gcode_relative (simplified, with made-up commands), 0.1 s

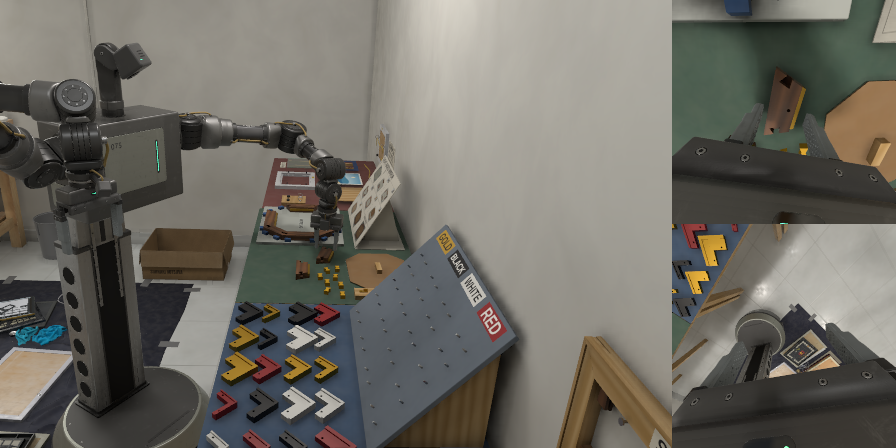R 450 -375 1172, 0 0 -100, 0 -100 0, 110. L 484 510 851, 0 0 -100, 94 35 0, 56. Base. Camera 1412 -1011 1643, -47 80 -37, 85 52 5

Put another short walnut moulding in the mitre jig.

T2 G91 G1 X0.2 Y0.4 Z-9.7
